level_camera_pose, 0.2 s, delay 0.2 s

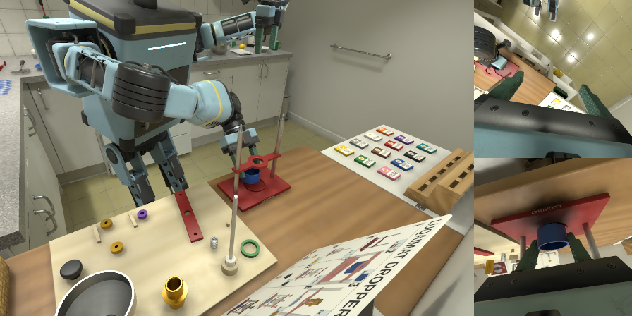R 69 436 583, 39 74 -54, 81 0 59, 55. L 106 139 889, 0 100 0, 49 0 87, 110. Base. Camera 488, 4 56 83, 100 -6 0
R517609396539574446581500559055 L527535472500600500549500587110 B500500500

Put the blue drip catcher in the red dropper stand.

R519609394539574446581500559045
